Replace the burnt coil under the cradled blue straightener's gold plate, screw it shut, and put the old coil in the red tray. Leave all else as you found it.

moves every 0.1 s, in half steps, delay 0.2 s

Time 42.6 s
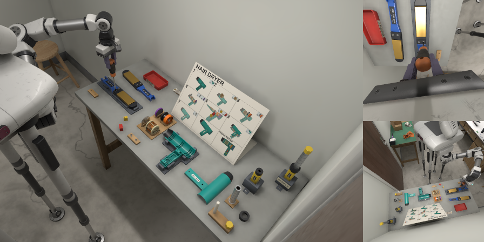C549 R428707517500600501455500411031e341665504

R500514500498376501500e498510505
R500514500498376501500e500508504
R500514500497376499500e500510504
R500514500499376498500e497500499
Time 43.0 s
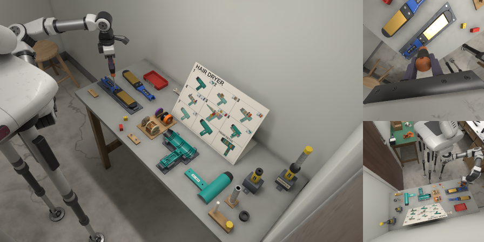C549 R428707517500600501537500407031e341665504

R500514500498376501500e499506503
R501514502498376501500e501512506
R501514502498374501500e499508503
R501514502499374498500e499508503
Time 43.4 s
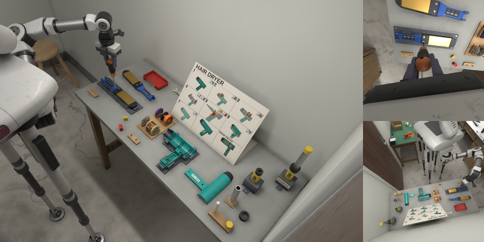C549 R428707517500600501594500466031e341665504

R500514500499376498500e497500499
R501514502500376500500e499504503
R501514502500376500500e497488493
R501514502500382500500
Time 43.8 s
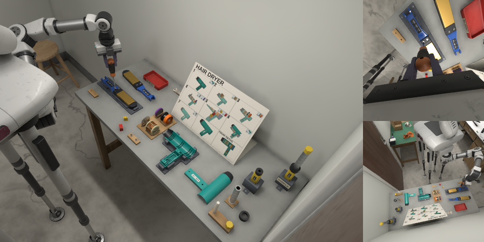C549 R428707517500600500588500548031e341665504

R501514502499422498500
R500514500500466500500
hold
hold
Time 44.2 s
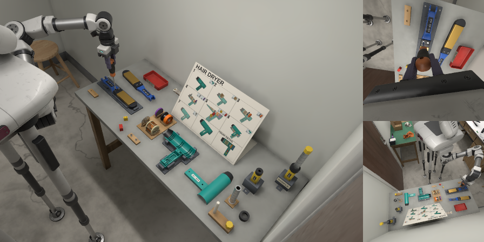C549 R428707517500600500532500595031e341660501

hold
R499504503
R498494501498508501500
R498492501500546500500
R499492498500592500500
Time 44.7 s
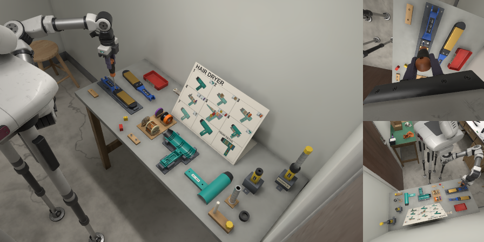C549 R428707517500600500530500595031e341660501

R500498500500618500500e507558534
R501500502500624500500
R500500500500624500500
R500500500500624500500e506526513
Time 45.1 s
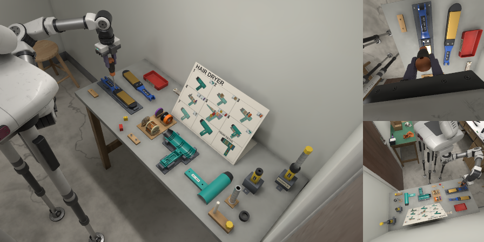C549 R428706517500600500573500569031e341666505

R502500499500624500500e505514506
R500498500500624500500e500500500
R500498500500624500500e500498500
R500500500500624500500e500498500
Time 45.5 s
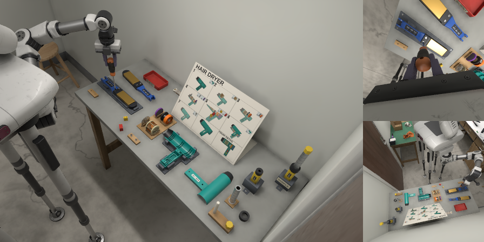C549 R428706517500600500600500490031e343673508

R500500500500626500500e499498498
R500500500500626500500e501504502
R498498501500624500500e499496498
R499500498500624500500e500500500
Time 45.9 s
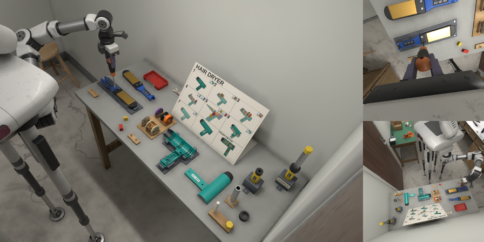C549 R428706517500600500558500418031e343673508

R500500500500624500500e499498498
R500500500500626500500e500500500
R500498500500624500500e501502502
R500498500500624500500e499496498
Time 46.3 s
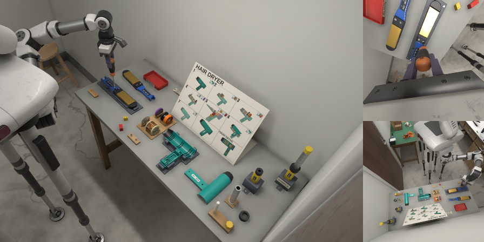C549 R428705517500600500476500403031e343673508

R500500500500624500500e501504502
R498500501500626500500e499498498
R500500500500626500500e500500500
R501500502500616500500e499496498
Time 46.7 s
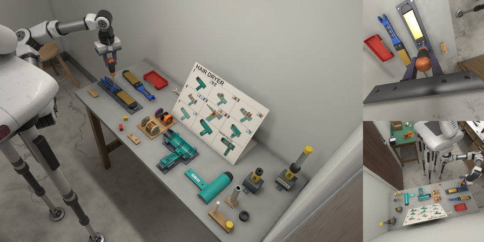C549 R428705517500600500411500454031e343673508

R500510500500576500500
R500518500500526500500
R500516500500458500500
R500510500500406500500
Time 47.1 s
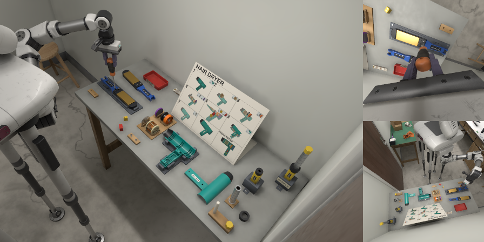C549 R428706517500600500404500526031e343673509

R500510500500378500500e492464482
R500510500501372502500
R500510500501372502500e496476486
R500510500500372500500e495484489
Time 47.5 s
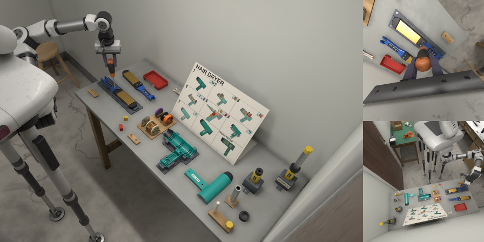C549 R428707517500600500402500478031e341669506

R500510500500372500500e499500498
R500510500498370501500e499506503
R500510500498370501500e498502501
R500510500498370501500e499504503
